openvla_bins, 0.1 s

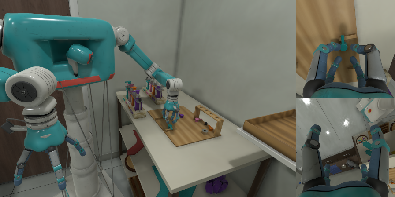R -241 170 408, -4 92 40, 75 -23 61, 126, tips 0 -73 123, 72 0 123, 0 72 123, -72 0 123. L 126 125 924, -5 92 39, -57 29 -76, 33, tips 0 24 123, 23 0 123, 0 -23 123, -24 0 123. Base. Camera 542, 4 -92 -40

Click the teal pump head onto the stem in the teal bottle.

128 128 128 128 128 128 255 128 128 128 128 128 128 128 128 128 128 128 128 128 129 129 128 126 127 68 128 128 128 128 128 128 128 128 128 128 128 128 128 128 128
